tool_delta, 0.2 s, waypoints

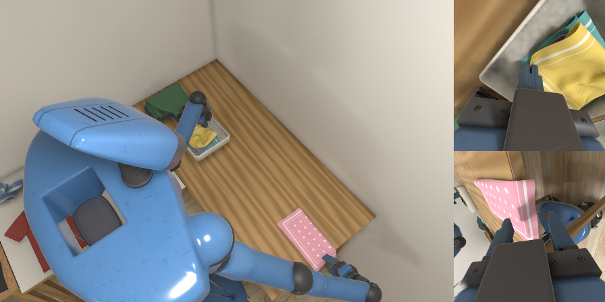R 337 1569 416, -44 63 64, 36 78 -51, 60. L -185 1542 1101, 4 100 9, -33 9 -94, 2. Base. Camera 2378, -4 85 52, 100 5 0

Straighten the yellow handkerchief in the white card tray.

L498499497497500499498 B500500500
